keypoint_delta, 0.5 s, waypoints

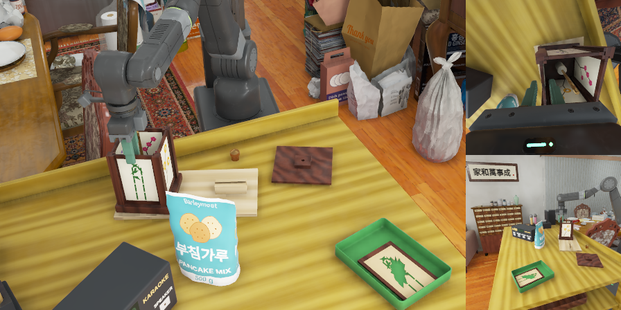R -298 850 1154, -1 100 -1, 13 1 99, 24. Camera 1906, -5 60 80, 100 8 0

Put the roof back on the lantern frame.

R537435514498500486502500513
